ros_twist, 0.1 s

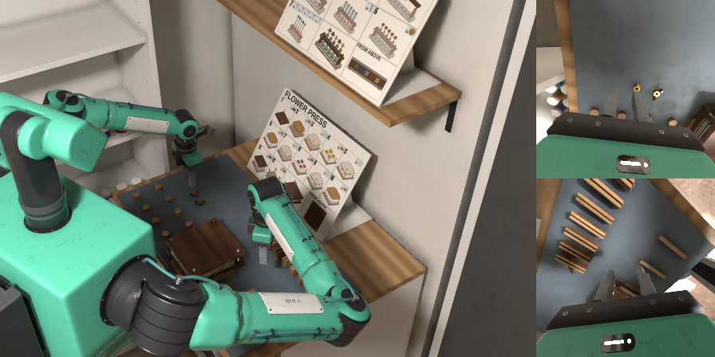R 566 -95 127, 0 0 -100, -91 -40 0, 41. L 734 323 60, 1 0 -100, -37 -93 0, 24. Base. Camera -385 -789 1366, 62 45 -64, 59 -81 0

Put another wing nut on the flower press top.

right_twist: {linear: {x: 0.000, y: 0.000, z: 0.000}, angular: {x: 0.00, y: 0.00, z: 0.00}}
right_gripper: {position: 0.041}
left_twist: {linear: {x: -0.008, y: -0.055, z: 0.002}, angular: {x: -0.04, y: 0.09, z: 0.25}}
left_gripper: {position: 0.024}
cmd_vel: {linear: {x: 0.000, y: 0.000}, angular: {z: 0.00}}
